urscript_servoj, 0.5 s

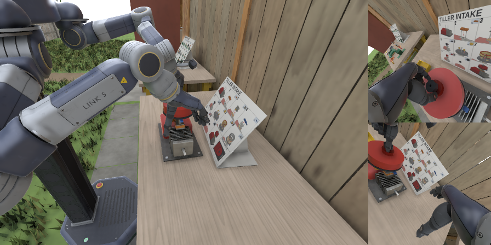R joints 77 71 -72 109 76 -75 1, 464 -290 320, 0 1 -100, 91 42 0, 96, tips 15 -12 123, 21 106 124, 4 107 126, -13 107 122, -28 105 102. L joints -4 100 -108 74 80 -102 137, 503 12 281, 1 -1 -100, -48 -88 0, 22, tips 15 -21 125, 15 -72 126, 7 -43 73, -10 -40 64, -22 -39 59. Torso joints 631. Base. Camera 380 -688 606, 18 81 -56, 98 -20 1
servoj([1.3430, 1.2422, -1.2520, 1.8951, 1.3331, -1.3160, 0.0163]) # right
rq_move(0) # right
set_thumb([0.015, -0.012, 0.123]) # right
set_index([0.021, 0.106, 0.124]) # right
set_middle([0.004, 0.107, 0.126]) # right
set_ring([-0.013, 0.107, 0.122]) # right
set_little([-0.028, 0.105, 0.102]) # right
servoj([-0.0727, 1.7459, -1.8919, 1.2995, 1.3891, -1.7838, 2.3924]) # left
rq_move(198) # left
set_thumb([0.015, -0.021, 0.125]) # left
set_index([0.015, -0.072, 0.126]) # left
set_middle([0.007, -0.043, 0.073]) # left
set_ring([-0.010, -0.040, 0.064]) # left
set_little([-0.022, -0.039, 0.059]) # left
set_torso([0.631])
set_base([0.000, 0.000, 0.0000])

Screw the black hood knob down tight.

servoj([1.3436, 1.2386, -1.2558, 1.8968, 1.3288, -1.3133, 0.0170]) # right
set_thumb([0.016, -0.013, 0.123]) # right
set_index([0.022, 0.106, 0.125]) # right
set_middle([0.004, 0.107, 0.125]) # right
servoj([0.0049, 1.8171, -1.9463, 1.4825, 1.3130, -1.5917, 2.1906]) # left
rq_move(252) # left
set_thumb([0.016, -0.038, 0.120]) # left
set_index([0.017, -0.056, 0.121]) # left
set_middle([0.007, -0.043, 0.071]) # left
set_ring([-0.010, -0.040, 0.063]) # left
set_little([-0.021, -0.039, 0.057]) # left
set_torso([0.633])
set_base([0.000, 0.000, -0.0001])
